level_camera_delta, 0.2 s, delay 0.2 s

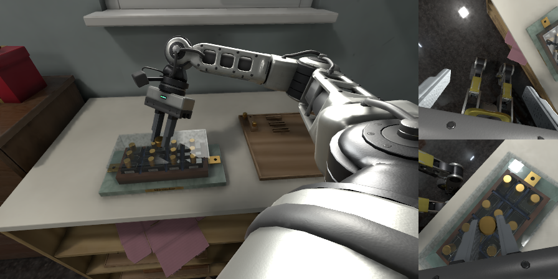R -123 309 343, -28 85 -44, -84 0 54, 25. L -299 48 68, 0 100 0, 69 0 72, 110. Base. Head -46 42. Camera 426, 0 67 74, 100 0 0

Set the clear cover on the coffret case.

R501503500499500500490 L500500500 B500500500 E500500
